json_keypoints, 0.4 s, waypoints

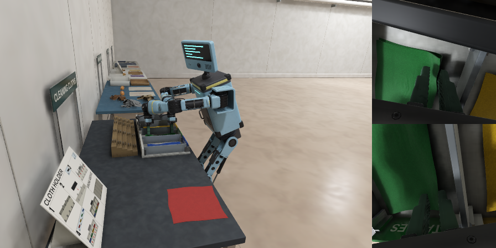R 365 20 32, -1 26 -97, 2 -97 -26, 14. L 556 25 30, 0 25 -97, 1 -97 -25, 14. Base. Camera 684 1754 743, -23 -91 -34, -97 23 4
{"right": {"points": [365.6, -11.0, 147.4, 364.2, 36.5, 35.9, 364.9, 3.4, 27.1]}, "left": {"points": [556.4, -5.8, 146.4, 556.2, 7.9, 25.9, 555.8, 41.1, 34.6]}, "base": [0.0, 0.0, 0.000]}

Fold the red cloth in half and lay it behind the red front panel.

{"right": {"points": [365.1, 35.0, 265.4, 364.4, 58.0, 146.4, 365.2, 23.9, 144.8]}, "left": {"points": [554.6, 40.8, 265.2, 554.9, 29.0, 144.6, 554.6, 63.2, 146.1]}, "base": [0.1, 0.2, 0.000]}
